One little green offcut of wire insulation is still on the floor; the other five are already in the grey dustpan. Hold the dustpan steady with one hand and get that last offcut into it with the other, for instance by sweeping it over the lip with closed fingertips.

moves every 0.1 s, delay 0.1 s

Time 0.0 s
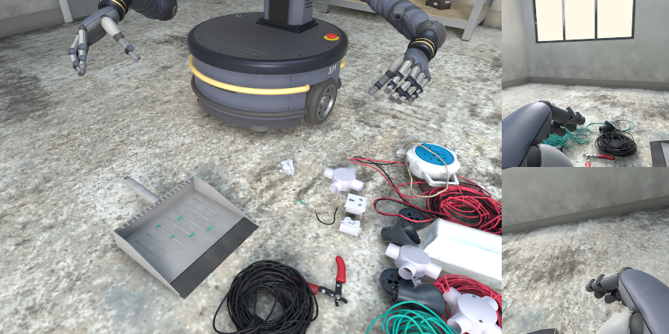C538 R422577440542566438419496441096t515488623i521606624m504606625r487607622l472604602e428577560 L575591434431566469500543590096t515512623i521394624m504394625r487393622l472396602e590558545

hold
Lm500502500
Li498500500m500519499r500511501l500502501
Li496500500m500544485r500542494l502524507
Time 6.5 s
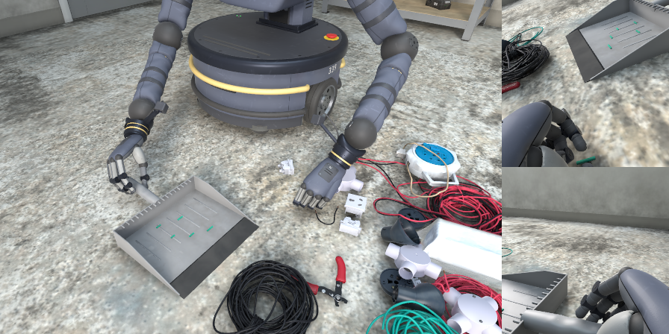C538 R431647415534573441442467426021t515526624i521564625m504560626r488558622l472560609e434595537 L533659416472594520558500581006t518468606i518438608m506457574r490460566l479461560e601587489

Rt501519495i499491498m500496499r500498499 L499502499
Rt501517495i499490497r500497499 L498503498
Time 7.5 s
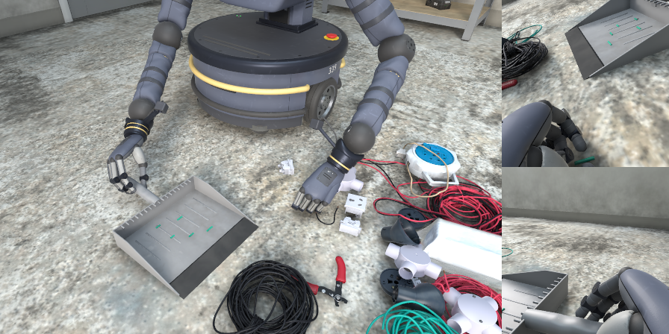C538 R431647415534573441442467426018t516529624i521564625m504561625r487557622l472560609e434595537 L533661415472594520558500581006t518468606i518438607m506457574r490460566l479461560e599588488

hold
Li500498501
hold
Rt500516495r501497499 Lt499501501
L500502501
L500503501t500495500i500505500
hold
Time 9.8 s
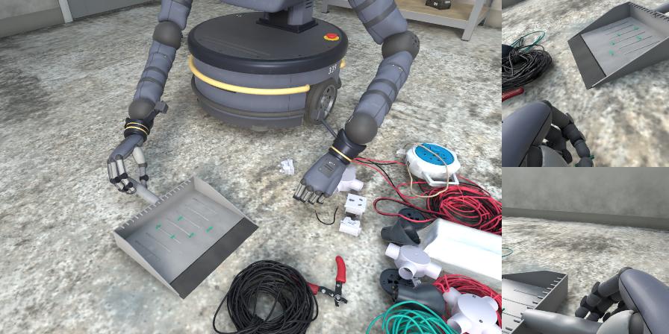C538 R431647415534573441442467426018t515529625i521564626m504561625r488558622l472560609e434595537 L533654415472594520558500581000t518462605i519448607m506457568r490460560l479459554e601586489

hold
Li500502499l500501501
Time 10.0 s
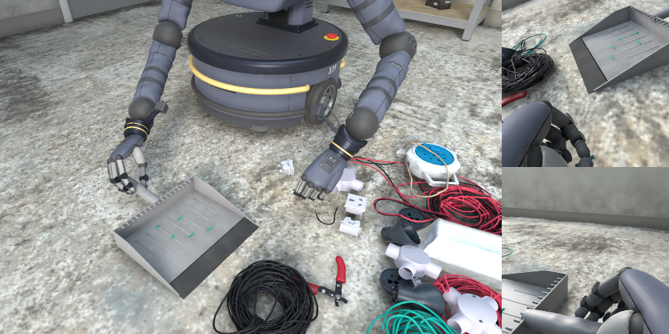C538 R431647415534573441442467426018t515529625i521564626m504561625r488558622l472560609e434595537 L533652416472594520558500581000t518462606i519448607m506456568r490459560l479459554e601587491

hold
L497495498500501501500t500498499
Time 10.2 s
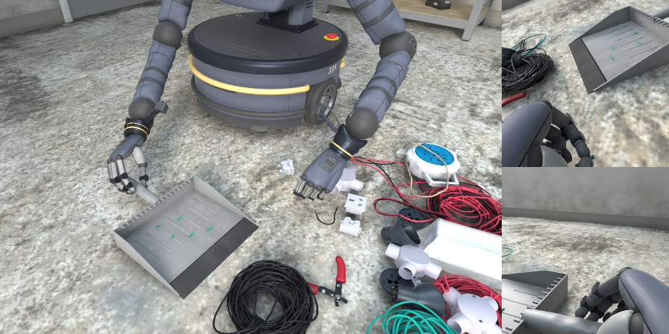C538 R431647415534573441442467426018t515529625i521564626m504561625r488558622l472560609e434595537 L533652416472594520558500581000t518462606i519448607m506456568r490459560l479460554e601587491

L492485497501502503500
L481479494501504504500
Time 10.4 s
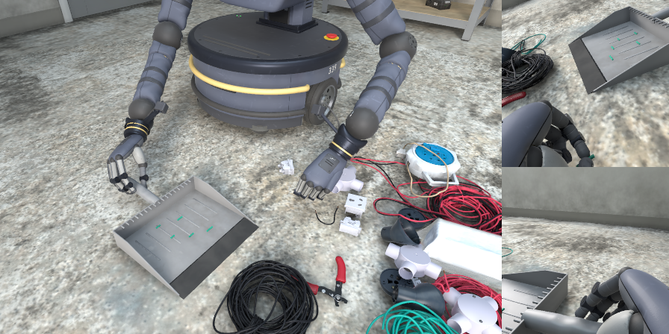C538 R431647415534573441442467426018t515529625i521564626m504561625r488558622l472560609e434595537 L532651415472594520558500581000t518462606i519448607m506456568r490459560l478460555e601587490

L467479489501506505500
L457483486501507507500
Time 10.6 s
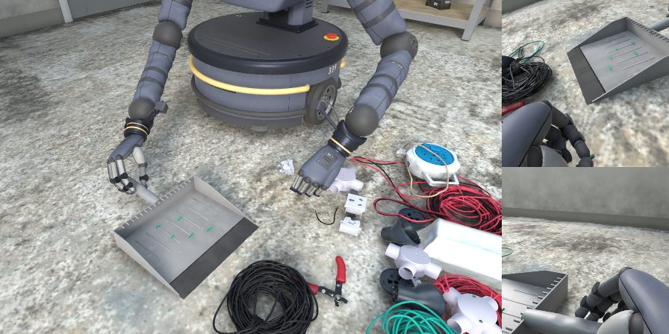C538 R431647415534573441442467426018t515529625i521564626m504561625r488558622l472560609e434595537 L528647414469593522561501580000t518462606i519448607m506456568r490459560l478460555e600587488

L454489486501507507500
L453494486501507507500
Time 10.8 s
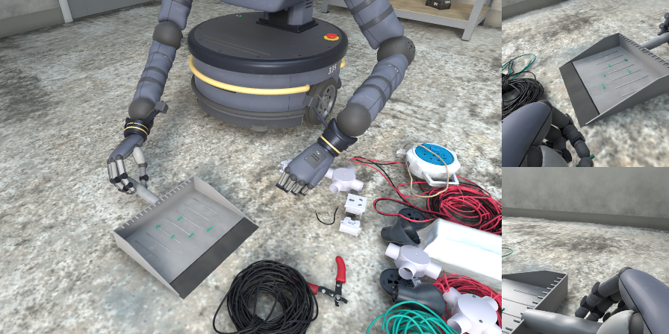C538 R431647415534573441442467426018t515529625i521564626m504561625r488558622l472560609e434595537 L519643411466591524565504576000t518462606i519448607m506456568r490459560l478460555e596589482

L452497485501508507500
L452501485501508508500
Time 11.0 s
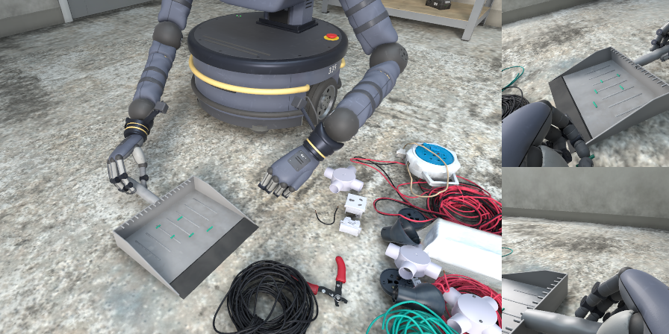C538 R431647415534573441442467426018t515529625i521564626m504561625r488558622l472560609e434595537 L509641408463589527568507573000t518462606i519448607m506456568r490459560l478460555e589591476

L452505486501507507500
L453511486501506507500l501499499
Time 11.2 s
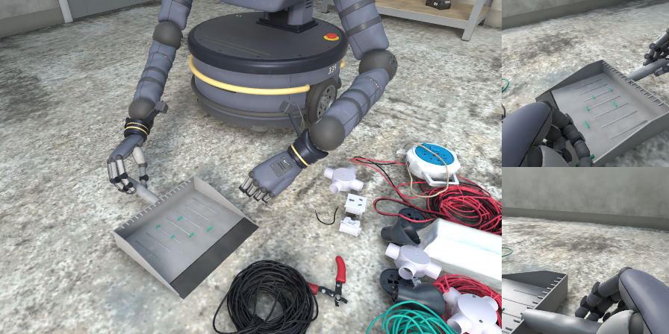C538 R431647415534573441442467426018t515529625i521564626m504561625r488558622l472560609e434595537 L498641405460586530572510568000t518462606i519448607m506456568r490459560l478460555e581593470

L455517486501507507500t500497499i501503499m500500499r499500499
L461521488501506506500
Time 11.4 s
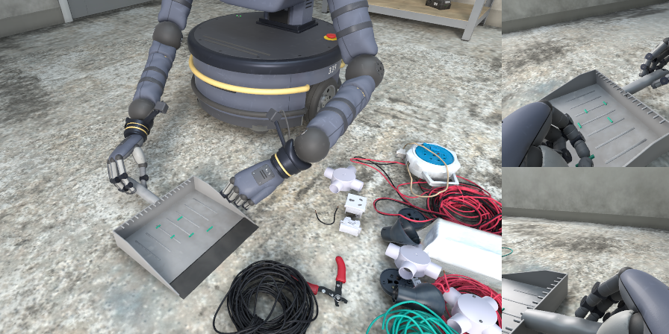C538 R431647415534573441442467426018t515529625i521564626m504561625r488558622l472560609e434595537 L488643402457584533575513565000t518462606i519448607m506456568r490459560l479460555e571595465

L470524490500503504500i501504498m500500498r500499498l500500499
L480525494t500496499l500500498
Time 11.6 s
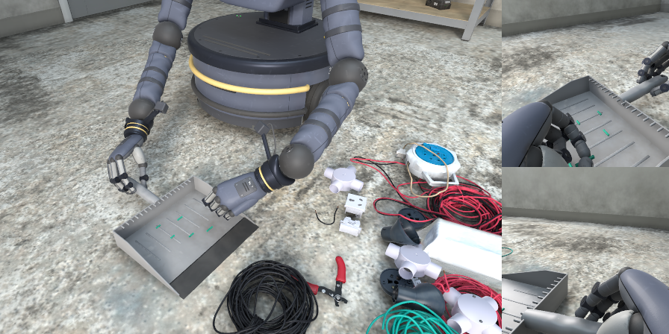C538 R431647415534573441442467426018t515529625i521564626m504561625r488558622l472560609e434595537 L479648400455581536578516561000t518462606i520448608m506456567r490459560l479459554e560595461

L489523497500500500500m500500498r500499498
L495518499t500496498
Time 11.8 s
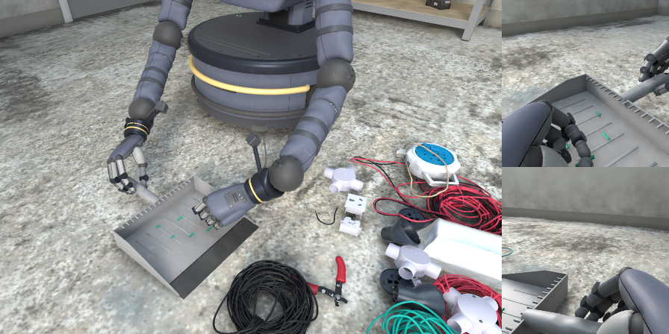C538 R431647415534573441442467426018t515529625i521564626m504561625r488558622l472560609e434595537 L474653398454581537578517560000t518462606i520448608m506456566r490458559l479459553e552595458

L498512499t500498498i500503498
L499506499t500499499i500501499m500500501
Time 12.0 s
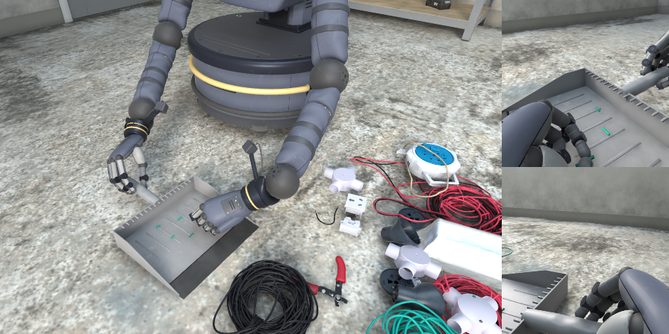C538 R431647415534573441442467426018t515529625i521564626m504561625r488558622l472560609e434595537 L473657398454580537578517560000t517462606i520448608m506456565r490458558l479459552e548594457

L501503500t500500501i501500500m500500501
L501501500t500501500i500498500
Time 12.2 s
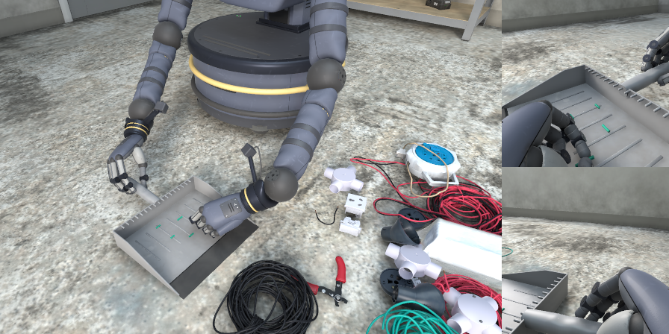C538 R431647415534573441442467426018t515529625i521564626m504561625r488558622l472560609e434595537 L472659398454581537578517560000t517462606i520448608m506456565r490458558l479459552e547594457

Lt500503500i500497500
Lt500507500i499491500m500500502r500500502l500500502
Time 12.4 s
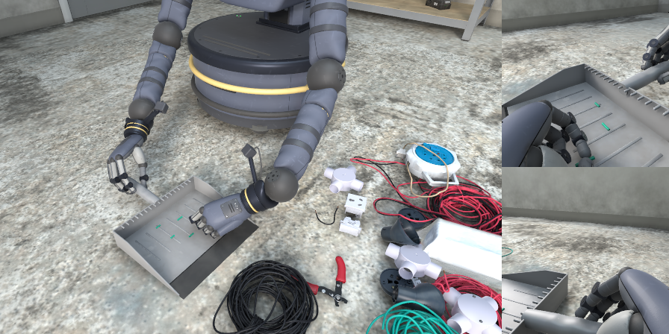C538 R431647415534573441442467426018t515529625i521564626m504561625r488558622l472560609e434595537 L473659398454581537578517560000t517462606i520448608m506456565r490458557l479459552e547594457

Lt500505500i498492500m500501505r500502503l500500503
Lm500500506r500503504l500501503
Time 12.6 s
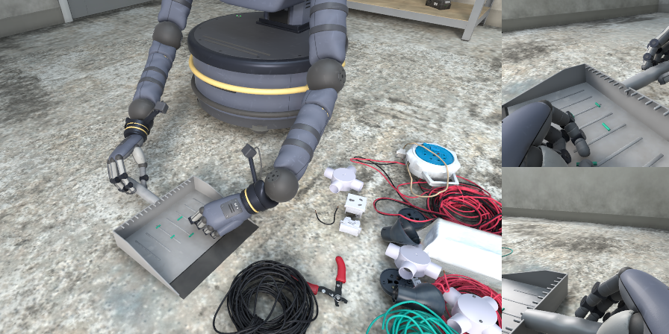C538 R431647415534573441442467426018t515529625i521564626m504561625r488558622l472560609e434595537 L473659398454581537578517560000t517465606i520444608m506456566r490458558l478459553e547594457

Li499498500m500500505r500502504
Lm500500502r500501503l500500502
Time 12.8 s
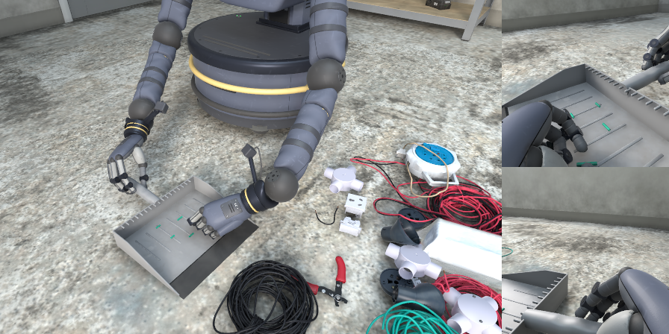C538 R431647415534573441442467426018t515529625i521564626m504561625r488558622l472560609e434595537 L473659398454581537578517560005t517468606i518439608m506457570r490460561l478460555e547594457

Lm500500502r500500502l500500502
Lm500500502r500500502
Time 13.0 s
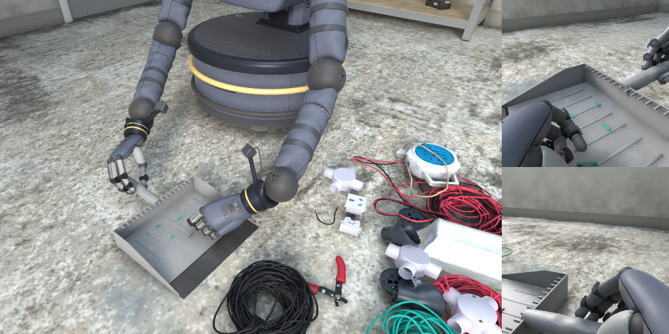C538 R431647415534573441442467426018t515529625i521564626m504561625r488558622l472560609e434595537 L473659398454581537578517560005t517468606i518438608m506457572r490461563l478460557e547594457

Ll500500502
Lr500500502
Lr500499501l501500501
Lr500499501l501501501
Rt499508498i500494498m500498499r500498499 L500497500
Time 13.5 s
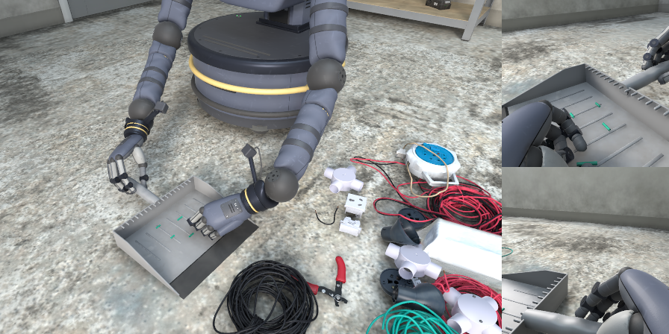C538 R431647415534573441442467426018t515529625i521564626m504561625r488558622l472560609e434595537 L473659398454581537578517560005t517468606i518438608m506457574r490460566l478460559e547594457

Rt500499500i500499500m500499500r500499500 L500491500
Rt500499500i500502500m500502500r500502500l500502500 L501483500500499500500t500508501i499492500
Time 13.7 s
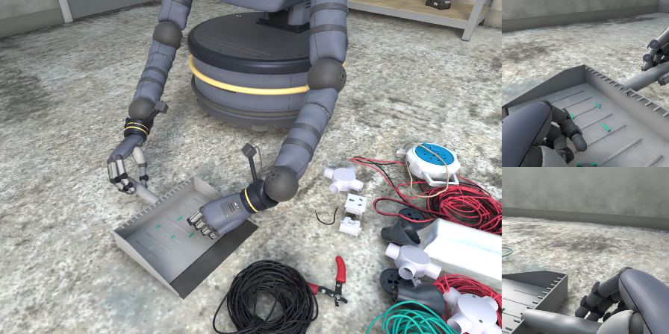C538 R431647415534573441442467426019t515529625i521564626m504561625r487558622l472560609e434595537 L473658398454581537578517560005t517468606i518438608m506457574r490460566l479461559e547594457

Rt500498500i500503500m500503500r500503500l500503500 L502476499500498501500t499516502i498483500
Rt500497500i500504500m500504500r500505500l500505500 L503470498500497501500t497518509i497479510e518504507
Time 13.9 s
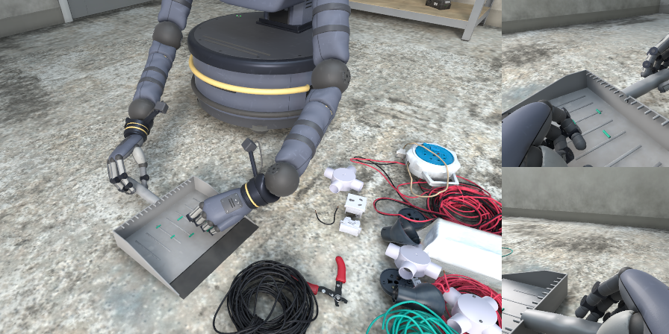C538 R431647415534573441442467426022t516527625i521565626m504562626r487559622l472561609e434595537 L473654398453581536577517561012t517472607i518434608m506457574r490460566l479461559e550594458

Rt500493500i500507500m500509500r500512500l499512500 L504466497500497501500t497515509
R498495503t500486500i500514500m500515500r500517500l499516501 L506465496500497501500i499492507
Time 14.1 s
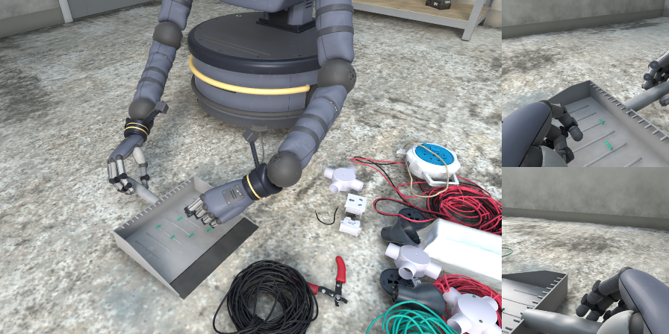C538 R431647415534573441442467426026t515525625i521568626m504565626r487562622l472564609e434595537 L474647397452580535576518563032t516485612i515419615m506457574r490460566l479461559e554595459

R494487509t500484500i500516500m500516500r500521500l500518501 L509465493500497501500t499504503
R488477516m500514500r500515500l501512500 L511466492500498501500t500502501
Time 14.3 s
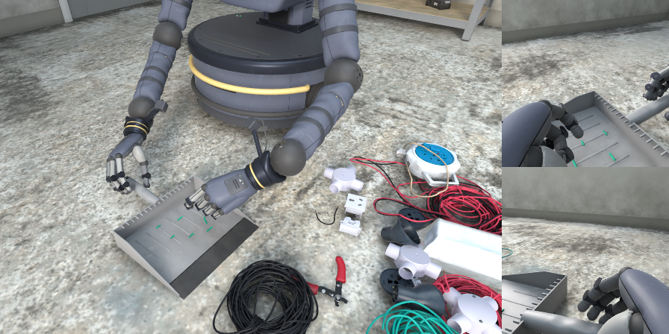C538 R430646416534573441442467426044t515517625i521577626m504575626r487574622l471576610e434596538 L475639396451580534574518565040t514490616i515415618m506457574r490460566l479461559e559595460

R484467520l501509499 L513468490500498501500t501501501
R481460520 L514469489501497501500
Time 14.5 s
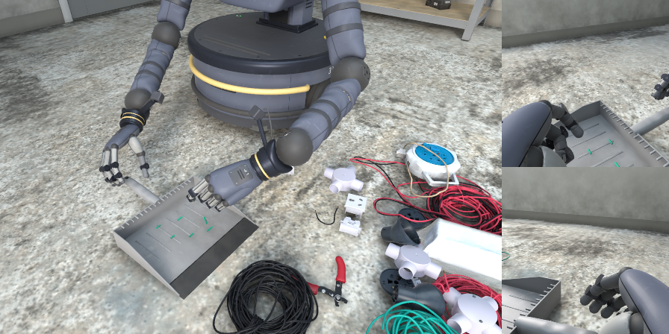C538 R427640420534573441442467426060t515509625i521584626m504583626r487584622l472584610e432597543 L478632394450580533573519566041t514491617i515414618m506457574r490460566l479461559e563594459

R480458518 L516470488501497501500
R481460514 L517473487500497501500
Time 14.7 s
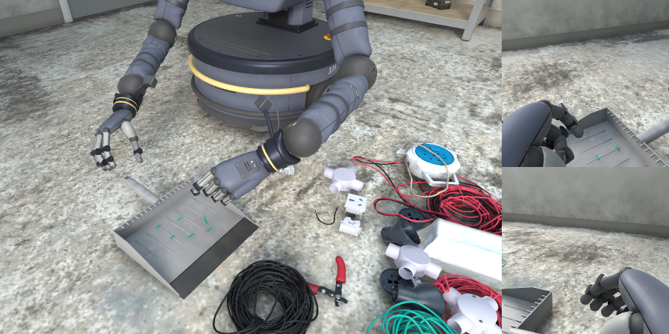C538 R423631424534573441442467426062t515508625i521585626m504585626r487585622l472588609e427597549 L481625392448579532571519568041t515492617i515414618m506457574r490460566l479461559e566592458

R483465510 L516478487500498501500
R486472507 L513483490500498501500
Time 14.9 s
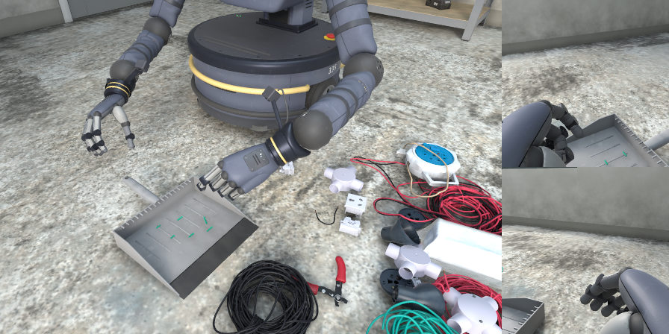C538 R419623427534573441442467426062t515508625i521585626m504586626r487586622l472588609e422596553 L485620388447579531569520569041t515492617i515414618m506457574r490460566l479461559e569590456

R489478504 L510487492
R493485502 L507492494
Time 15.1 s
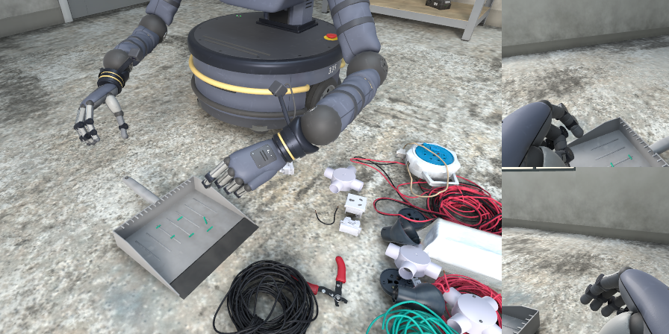C538 R416617428534573441442467426062t515508625i521585626m504586626r487586622l472588609e418595555 L487616386446579530568520570041t515492617i515414618m506457574r490460566l479461559e571589455

R496493501
hold
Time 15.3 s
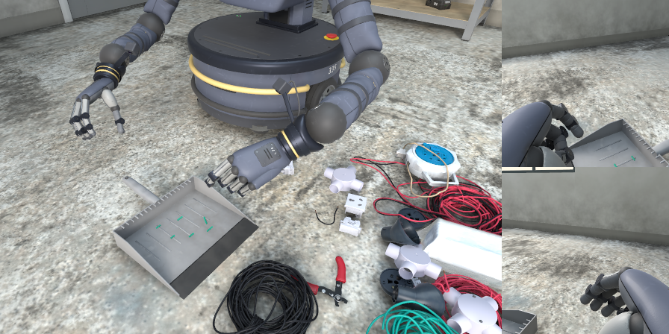C538 R415614429534573441442467426062t515508625i521585626m504586626r487586622l472588609e416594555 L488615385446579530568520570041t515492617i515414618m506457574r490460566l479461559e572588455

hold
hold
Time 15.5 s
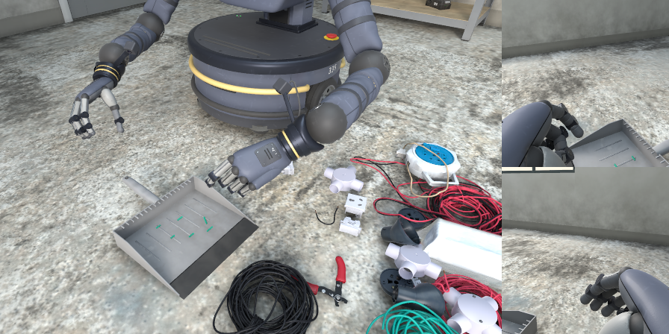C538 R415614429534573441442467426062t515508625i521585626m504586626r487586622l472588609e416593555 L488615385446579530568520570041t515492617i515414618m506457574r490460566l479461559e572588454

hold
hold
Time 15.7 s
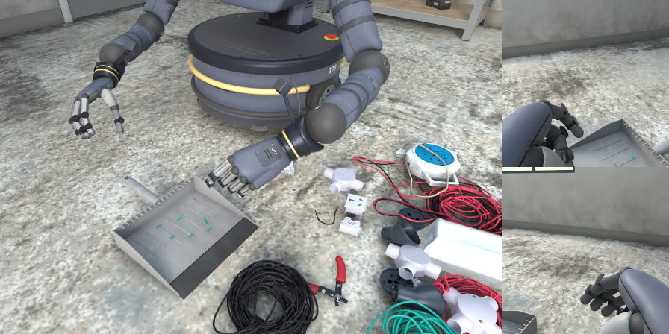C538 R415614429534573441442467426062t515508625i521585626m504586626r487586622l472588609e416593555 L488615385446579530568520570041t515492617i515414618m506457574r490460566l479461559e572588454

hold
hold
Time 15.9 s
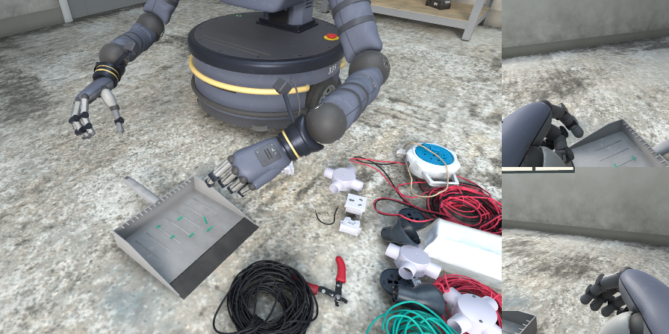C538 R415614429534573441442467426062t515508625i521585626m504586626r487586622l472588609e416593555 L488615385446579530568520570041t515492617i515414618m506457574r490460566l479461559e572588455

hold
hold
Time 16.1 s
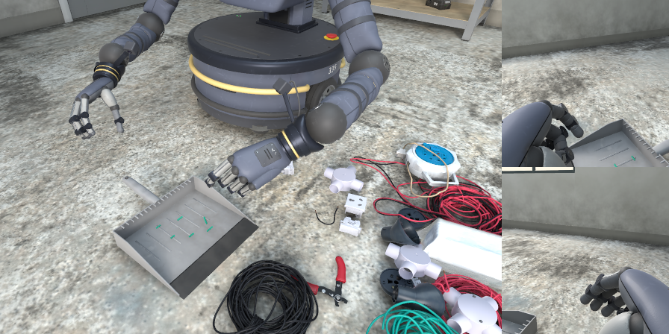C538 R415614429534573441442467426062t515508625i521585626m504586626r487586622l472588609e416593555 L488615385446579530568520570041t515492617i515414618m506457574r490460566l479461559e572588455

done
